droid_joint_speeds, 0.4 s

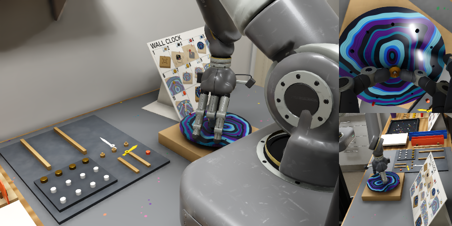R joints -3 48 -44 111 33 57 155, 474 -249 76, -5 9 -99, -51 85 10, 16, tips 0 -22 157, 30 100 173, 0 17 160, -30 107 171. Torso joints 797. Base. Camera -107 379 529, 71 -55 -44, -62 -79 -1

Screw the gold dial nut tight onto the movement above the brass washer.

[-0.04, 0.03, -0.07, 0.02, 0.11, 0.04, 0.25, 0.87, 0.000, -0.011, 0.003, 0.000, 0.000, 0.000, 0.000, 0.018, 0.006, 0.000, -0.010, 0.009, 0.000, 0.000, 0.000, 0.000]
